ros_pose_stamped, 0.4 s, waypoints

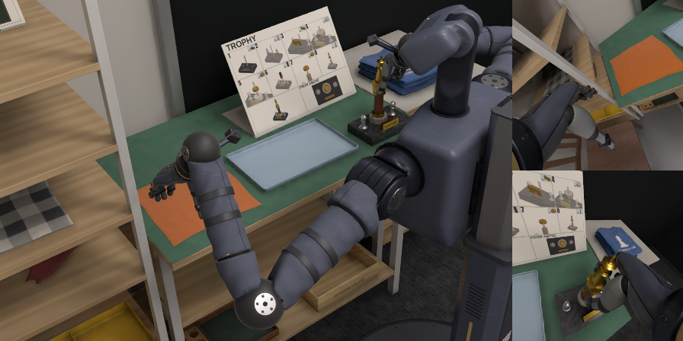R 467 -346 932, 28 17 -94, 56 -83 1, 54, tips 15 12 124, 24 81 126, 6 81 126, -10 40 65, -21 39 59. L 407 454 1009, 0 0 -100, -100 0 0, 96, tips 15 12 123, 21 -106 124, 4 -106 125, -13 -107 122, -28 -104 102. Base. Camera -546 1112 1918, 59 -55 -59, -71 -70 -6
right_pose: {position: {x: 0.4672, y: -0.3460, z: 0.9318}, orientation: {x: -0.943, y: -0.288, z: -0.160, w: 0.043}}
right_gripper: {position: 0.0542}
right_thumb: {thumb_x: 0.0152, thumb_y: 0.0121, thumb_z: 0.1243}
right_index: {index_x: 0.0235, index_y: 0.0814, index_z: 0.1257}
right_middle: {middle_x: 0.0062, middle_y: 0.0813, middle_z: 0.1255}
right_ring: {ring_x: -0.0102, ring_y: 0.0405, ring_z: 0.0654}
right_little: {little_x: -0.0213, little_y: 0.0393, little_z: 0.0589}
left_pose: {position: {x: 0.4067, y: 0.4543, z: 1.0089}, orientation: {x: 0.707, y: -0.707, z: 0.000, w: 0.000}}
left_gripper: {position: 0.0960}
left_thumb: {thumb_x: 0.0150, thumb_y: 0.0120, thumb_z: 0.1231}
left_index: {index_x: 0.0211, index_y: -0.1056, index_z: 0.1242}
left_middle: {middle_x: 0.0040, middle_y: -0.1062, middle_z: 0.1253}
left_ring: {ring_x: -0.0126, ring_y: -0.1069, ring_z: 0.1215}
left_little: {little_x: -0.0282, little_y: -0.1044, little_z: 0.1022}
base: {forward: 0.0000, left: 0.0000, turn_left: 0.000}

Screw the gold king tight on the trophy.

right_pose: {position: {x: 0.4685, y: -0.3465, z: 0.9324}, orientation: {x: -0.772, y: -0.613, z: -0.135, w: 0.099}}
right_gripper: {position: 0.0538}
right_thumb: {thumb_x: 0.0152, thumb_y: 0.0125, thumb_z: 0.1243}
right_index: {index_x: 0.0235, index_y: 0.0813, index_z: 0.1257}
right_middle: {middle_x: 0.0061, middle_y: 0.0818, middle_z: 0.1252}
right_ring: {ring_x: -0.0103, ring_y: 0.0406, ring_z: 0.0655}
right_little: {little_x: -0.0212, little_y: 0.0392, little_z: 0.0592}
left_pose: {position: {x: 0.4070, y: 0.4544, z: 1.0088}, orientation: {x: 0.707, y: -0.707, z: 0.000, w: 0.000}}
